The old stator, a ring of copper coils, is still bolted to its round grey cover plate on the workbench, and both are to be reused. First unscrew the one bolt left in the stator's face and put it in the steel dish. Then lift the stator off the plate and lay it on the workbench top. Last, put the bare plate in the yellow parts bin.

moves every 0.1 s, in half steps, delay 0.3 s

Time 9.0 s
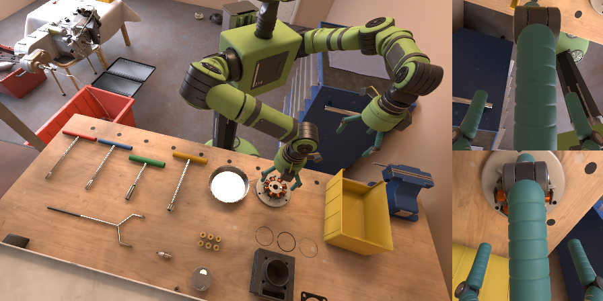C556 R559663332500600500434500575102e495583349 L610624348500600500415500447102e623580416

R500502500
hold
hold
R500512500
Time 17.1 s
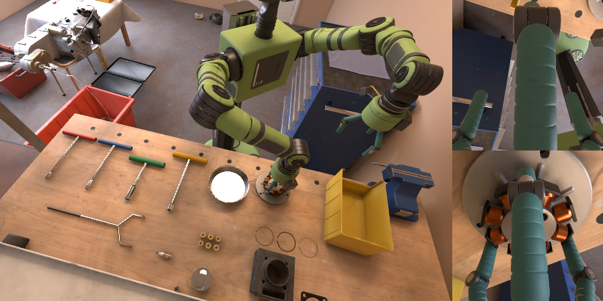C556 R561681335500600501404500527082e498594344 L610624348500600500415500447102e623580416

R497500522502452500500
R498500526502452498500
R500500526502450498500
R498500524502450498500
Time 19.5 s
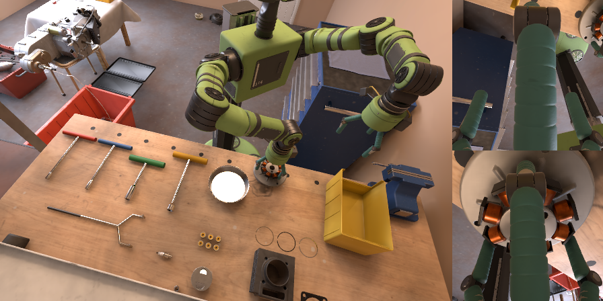C556 R558682353500600500459500409102e496595343 L610624348500600500415500447102e623580416

hold
hold
hold
R500494500 L500496500
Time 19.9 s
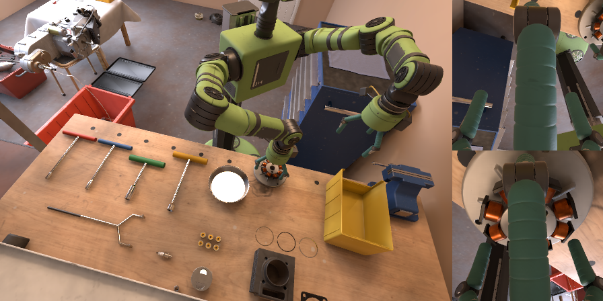C556 R558682353500600500459500409102e496595343 L610624348500600500415500447102e623580416

R500482500e498482500 L500482500e500484500
R500464500e498464500 L500464500e500464500
R500446500e498448500 L500446500e498448500
R500438500e498442502 L500438502e496444500
R500440500e498444502 L500440502e496446500
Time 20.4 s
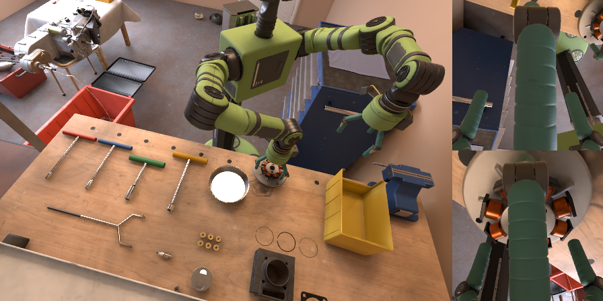C556 R558679353500600501459500409102e496592343 L610622348500600500415500447102e623578416

R500448500e498448500 L500448500e500450500
R500464500e502458498 L500464498e504456500
hold
L500494500
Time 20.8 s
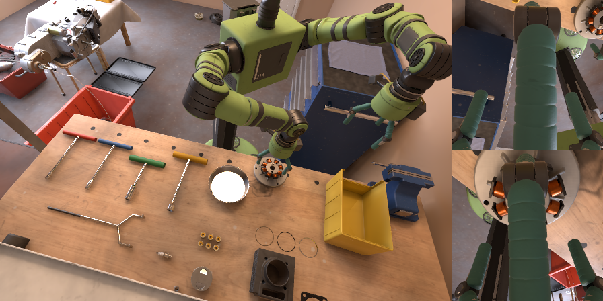C556 R558669353500600500459500409102e495583344 L610612348500600500415500447102e623569416

hold
hold
R499496484494500498500
R496492464488500495500
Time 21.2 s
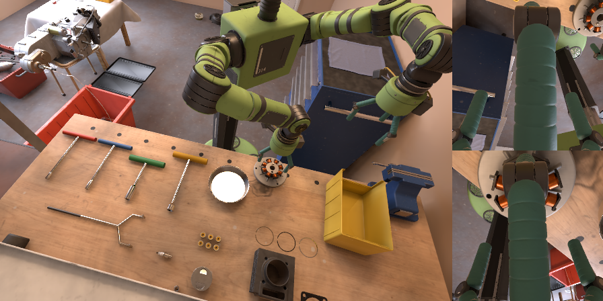C556 R558667353500600500459500409102e496580343 L610609348500600500415500447102e623565416

R492488431478498493500
R490484401469496490500
R486478379461496487500
R478472370457496487500e447498509
R472462368455496487500e441500510
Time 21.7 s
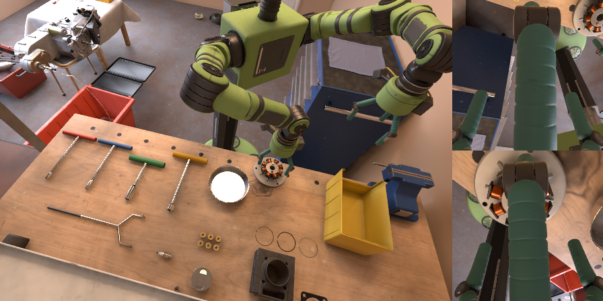C556 R558666346503600493459494409102e492579344 L610609348500600500415500447102e623565416

R464458369457494489500e441490516
R456450373456494491500e447484521
R446448378458494493500
R437444386460496495500
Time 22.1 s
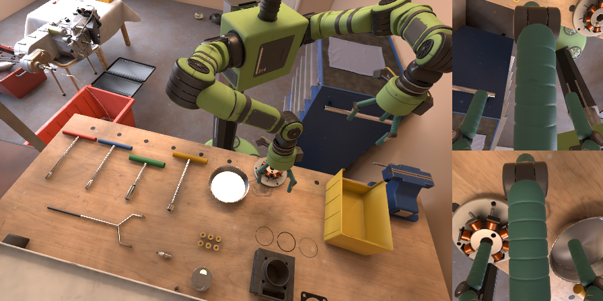C556 R553660322512593466461473412102e483578346 L610609348500600500415500447102e623565416

R429442393464496496500
R418442401466496498500
R408444408470498498500e412530534
R399446419472498500500e409540538
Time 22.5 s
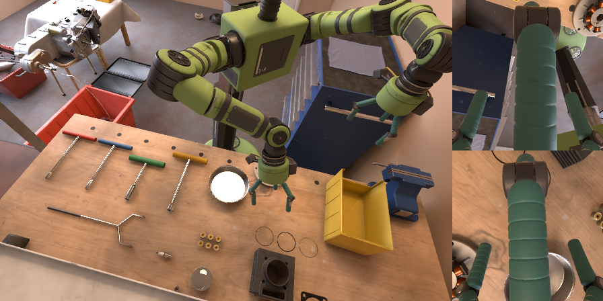C556 R545652304516584448462457418102e472577350 L610609348500600500415500447102e623565416

R394450429476500500500e413550541 L500500500
R401460446482502501500
R412470460486504499500e437542538
R424478469490504499500e454512537
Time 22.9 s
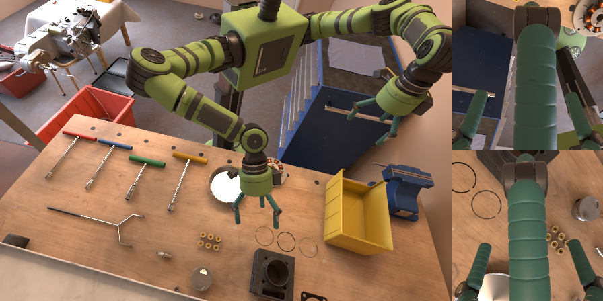C556 R530642289518574435463444426102e457583356 L610609348500600500415500447102e623565416

R423480475492504499500e467476540
R417482481494504500500e479444545
R409484484496506500500e483434549
R394488491498508500500e486426555
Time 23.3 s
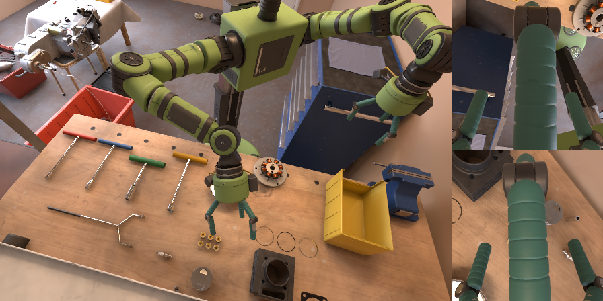C556 R513637281517568429462438432102e448587363 L610609348500600500415500447102e623565416

R378494496500512498500e494418560
R363500505502514496500e506408563
R357506515506518494500e524402558
R358512525508520493500e547400543
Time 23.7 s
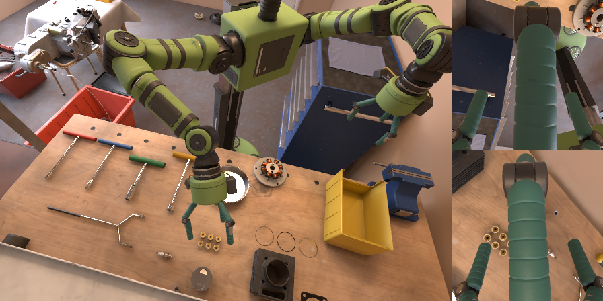C556 R497635279515566427459437434102e445575372 L610609348500600500415500447102e623565416

R362516533511522491500e579398523
R365520541513524491500e594410502
R371522548513524489500e583436493
R376526556515526487500e549466493
